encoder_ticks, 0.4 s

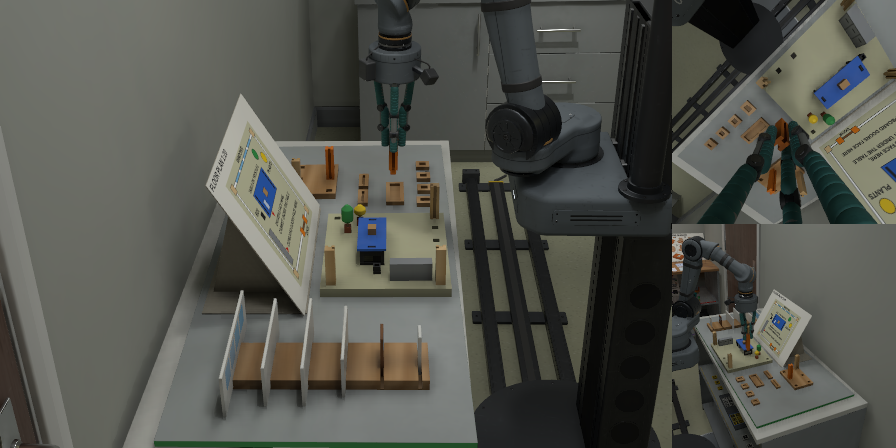R joints -54 90 6 115 -18 68 -58, 386 -44 195, 2 0 -100, -4 100 0, 22. Torso joints 702. Base. Camera 334 1670 958, 9 -87 -48, -100 -8 -4
1435,3077,2121,3353,1842,2821,1394,22,702,0,0,2048

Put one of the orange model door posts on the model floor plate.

1343,3158,1997,3553,1862,2744,1432,18,702,0,0,2048
